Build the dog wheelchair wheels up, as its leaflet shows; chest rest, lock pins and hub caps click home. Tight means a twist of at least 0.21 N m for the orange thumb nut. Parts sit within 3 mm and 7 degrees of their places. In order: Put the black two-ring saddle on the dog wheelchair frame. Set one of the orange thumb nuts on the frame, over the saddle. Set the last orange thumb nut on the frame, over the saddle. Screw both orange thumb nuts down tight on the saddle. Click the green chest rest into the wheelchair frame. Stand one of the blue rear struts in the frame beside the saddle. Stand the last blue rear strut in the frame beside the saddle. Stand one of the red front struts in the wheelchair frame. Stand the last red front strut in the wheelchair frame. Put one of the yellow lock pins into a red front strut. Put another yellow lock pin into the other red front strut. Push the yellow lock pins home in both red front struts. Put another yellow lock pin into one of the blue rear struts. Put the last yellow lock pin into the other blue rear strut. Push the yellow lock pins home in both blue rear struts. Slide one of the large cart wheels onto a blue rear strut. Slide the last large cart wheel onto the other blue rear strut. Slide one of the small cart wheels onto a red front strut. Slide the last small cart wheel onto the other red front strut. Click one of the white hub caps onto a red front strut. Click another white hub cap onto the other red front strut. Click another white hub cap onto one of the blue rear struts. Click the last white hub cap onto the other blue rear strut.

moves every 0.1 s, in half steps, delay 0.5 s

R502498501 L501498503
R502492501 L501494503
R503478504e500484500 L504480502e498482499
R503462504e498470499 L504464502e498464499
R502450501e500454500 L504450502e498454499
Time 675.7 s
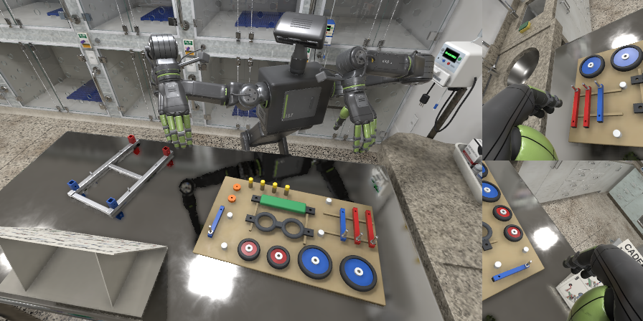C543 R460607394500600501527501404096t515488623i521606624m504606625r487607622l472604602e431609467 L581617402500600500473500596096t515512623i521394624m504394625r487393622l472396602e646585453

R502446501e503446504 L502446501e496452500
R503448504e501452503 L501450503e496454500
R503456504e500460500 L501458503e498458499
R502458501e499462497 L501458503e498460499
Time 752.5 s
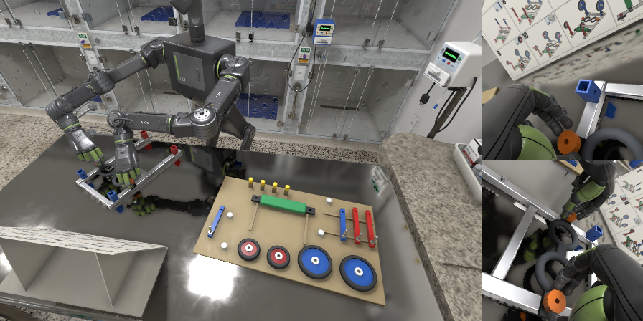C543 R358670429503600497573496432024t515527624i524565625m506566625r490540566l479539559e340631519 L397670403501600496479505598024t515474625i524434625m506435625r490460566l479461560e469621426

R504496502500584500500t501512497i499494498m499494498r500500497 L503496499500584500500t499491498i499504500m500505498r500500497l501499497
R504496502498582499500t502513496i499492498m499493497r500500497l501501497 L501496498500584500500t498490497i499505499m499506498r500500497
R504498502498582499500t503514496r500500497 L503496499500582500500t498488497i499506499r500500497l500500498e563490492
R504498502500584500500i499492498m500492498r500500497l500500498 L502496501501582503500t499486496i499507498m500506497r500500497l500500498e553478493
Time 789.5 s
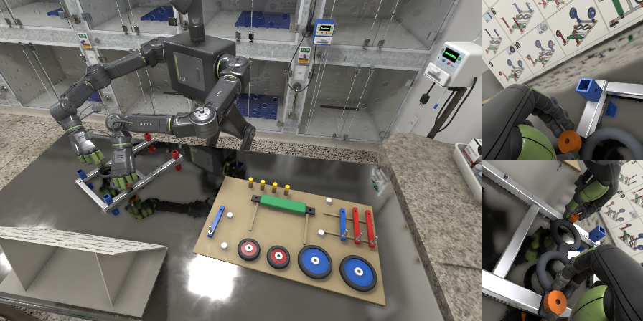C543 R359671428502600497568496426023t515526624i524564625m506564624r490540566l478539559e337625521 L396670398501600496486504599022t515473624i524436626m506436625r490460566l478461560e470620425

R504498502500580500500t503513496r500500497l500500498 L502496501502580501500r500500497l500500498
R504500502500582500500t503515496i499492498m500494498l500500498 L502498501502582501500i499507498r500500497l500500498
R504500502500578500500r500501498l500501498 L500498500501578503500e531484496
R504498502500574500500l500501498 L500496500501572503500t500485496r500499498l500499498
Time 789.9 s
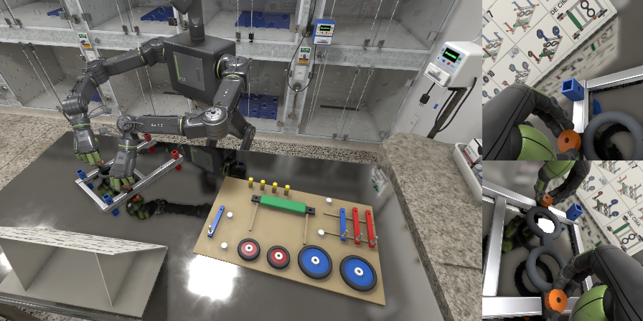C543 R360671428500600496525496403021t514528624i524564625m506565624r490540562l479539556e333622527 L396671398500600496534504594019t516471624i524437625m506436625r490460562l479461556e484618421

R504498502500564500500r499501498 L500496500501562503500
R504498502502544501500 L499496502501544503500
R502498501502530501500t504515496r499501499l500501499 L501496503499530502500t499489497i499504499m500504498r499499499l500499499
R502498501502524501500 L500496504500524500500t499490497
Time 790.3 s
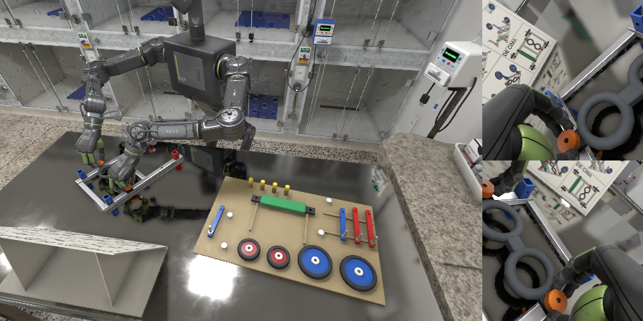C543 R360671428498600496466495406020t514529624i524564625m506564624r491540559l479539553e336624522 L396671398498600498582503558019t515471624i524437625m507436625r490460559l479461553e495616420

R503498504500524500500 L500498504500522500500l500499499
R503498504501524498500r500502499l500501500 L500498504500522500500r500499499
R504500502503522499500t504513497i499493498 L500498504500524500500
R502500501502522501500 L500498504500524500500
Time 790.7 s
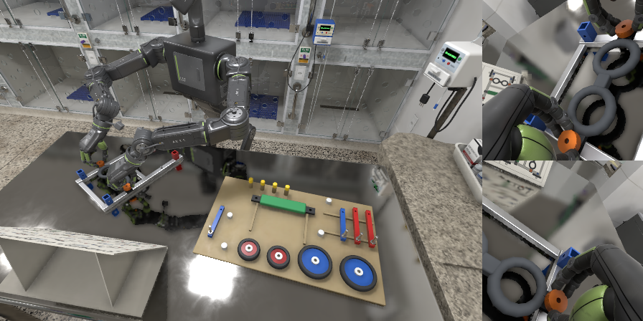C543 R360671428496600496430494429020t514529624i524564625m506564624r490541557l478541551e341626515 L396671398496600499598504519020t515471624i524437625m507436625r490459557l479460552e495617420

R504498502500526500500t504515496i498492498 L500498504500526500500
R504500502500546500500e532500463 L499496502500546500500t500489497r500499500
R504500502501570498500 L499496502500570500500t500487496m499505498e432524515
R504500502501560498500 L500498504502560501500t500485496i500505499m499506498
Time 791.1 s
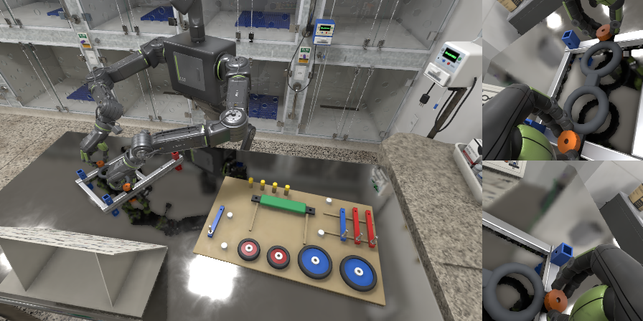C543 R360671428495600497419495442020t514529624i524564625m506564624r490543556l478542551e344626511 L396671398496600500600504502020t515472624i523437625m507436625r490458556l478459551e494619421

R503500504502528501500 L502498505502528501500t500484496
hold
hold
Li499505498m500507497
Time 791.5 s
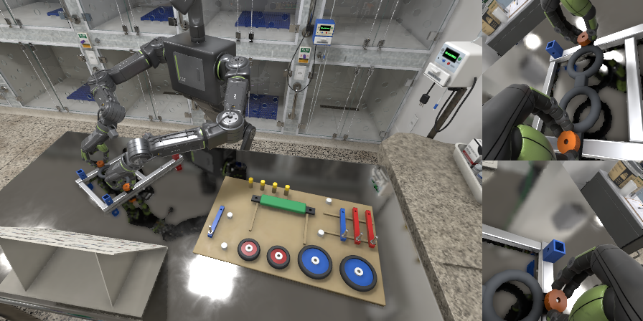C543 R360671428495600498406494466020t515529624i523564625m506564624r490543556l478542551e350627503 L396670398496600501597504475020t514472624i523437625m507436625r490457556l478459551e485623422

hold
Rt502508498i500495498m500496498 Lt500492498i499503499m500504499
R502500501500496500500t500501500i500499500m500499500 L498498504498496499500t500499500i500500501m500501500
R501500503499480497500t500498500i500502500m500502500 L499496502498480499500t500502500i500498500m500498500
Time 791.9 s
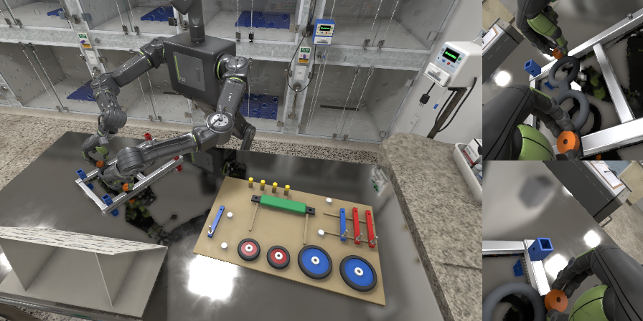C543 R360671428494600500401494486020t515529624i523565625m506564624r490543556l478542551e353627501 L396671398496600503590505456019t514471624i524438625m506436625r490457556l478459551e482623423

R499500502499452497500t500496500i499504500m500504500 L498496499496450498500t500503500i500496500m500495500
R498500504499430497500t500494500i500506500m500506500r500499502l500499501 L498498499496428498500t501505500i500491500m500493500r500501502l500501501
R497498505499424497500m500505500r500498504l501498503e448490559 L500496500497424501500t501505500i500491500r500502503l500501503
R497496505500426500500i500502500r500497505l501498506 L501496503499426502500t501502500i500494500r500503504l500502506
R496496503498428499500m500501501r500499506l500499504 L499496502500426500500i500498500r500501506l501501505e514494498
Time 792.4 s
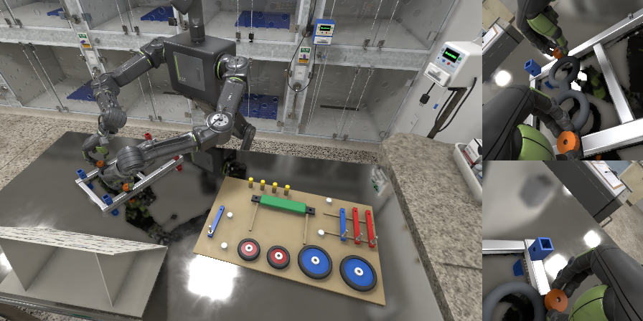C543 R360671428495600499402495480023t515528624i524566626m506565625r490543556l478542551e352627502 L396670398496600502592504461022t514474624i524438625m506435625r490457556l478459551e484623423

R497498501498426499500l500500502 L499498502500426500500i500501500l501500502
R497496501498422499500r500501503l500500502e468486549 L502498501499422502500m501500500r500500504l500500502
R499496502498420499500r500500502e474472538 L501498503497418501500l500500502
R496496503498422499500r500500502 L501498503498420499500r500500502l500501502
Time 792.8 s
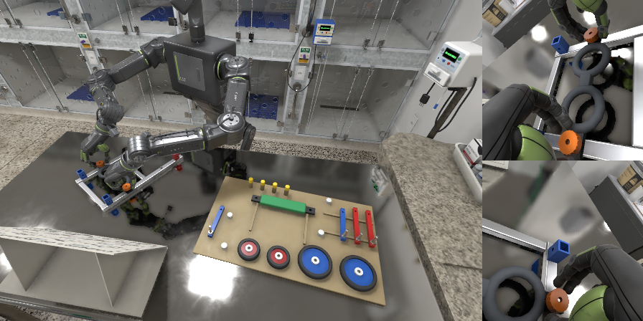C543 R360671428497600498423496437034t515523624i524572626m506571625r490541559l478540553e341626514 L395670398497600499600504508034t514478624i524429625m506429625r490459559l478460553e494621421

R499496502498424499500l501500501 L499496502500424500500l501500501
R500498500498428499500i501499500r500499501 L502498501500426500500l501500501
R500500500498428499500 L504500502500428500500
R500500500500426500500l500499501 L504500502498426499500l500500501
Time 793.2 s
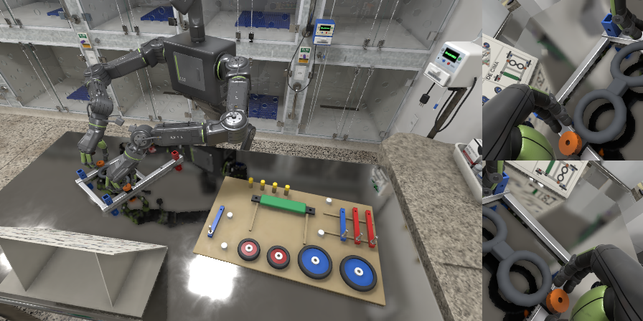C543 R360671428499600497477496403034t515522624i523572625m506572626r490541565l478540558e334622525 L396670398497600496574504567034t515478624i524429625m506429625r490460565l478461558e492621421

R502500501500426500500 L504500502499426497500e424500522
R504500502498434499500 L503500504501434498500
R504498502498462499500 L501498503501462498500
L503500504t502500500
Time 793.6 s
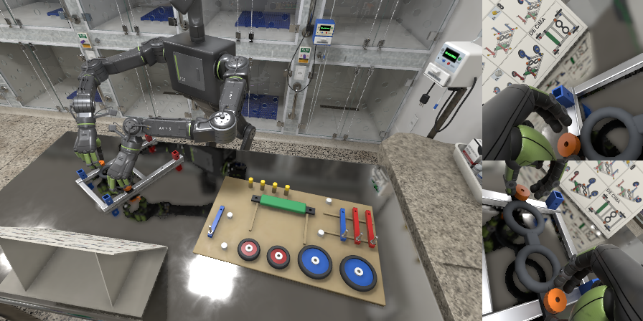C543 R359671428502600496532495405034t515522624i524571625m506572626r490540566l479540559e333621526 L395670398499600495527505596034t515478624i524429625m507429625r490459566l479461559e481623423

hold
hold
hold
R504498500501502503500t500502500i500497500m500499500 L504502500502502501500t500498500i500502500m500502500
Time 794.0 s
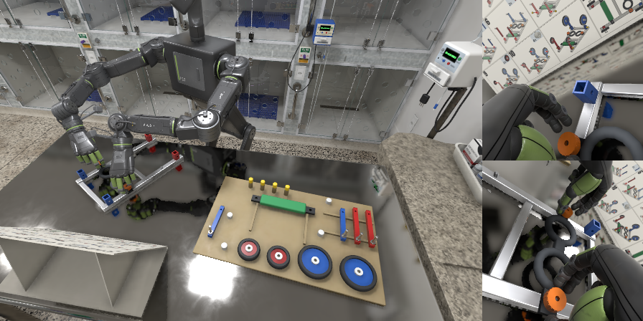C543 R359671428505600497569494427033t515522624i524571625m506570625r490540566l478539560e337624520 L395670398501600495484506599034t513478624i524429625m507429625r490459566l479461560e468623427

R507496499500502504500t500504500i500495500m500496500 L507504499501502503500t500496500i500504500m500505500
Rt500504500i500494500m500495500 Li500504500
R503498499499502502500t500504500i500494500m500495500 L505504498500502500500t499496500i500504500m500505500
R500500500500504500500t500504500m500495500 Lt499495500i500504500m500505500
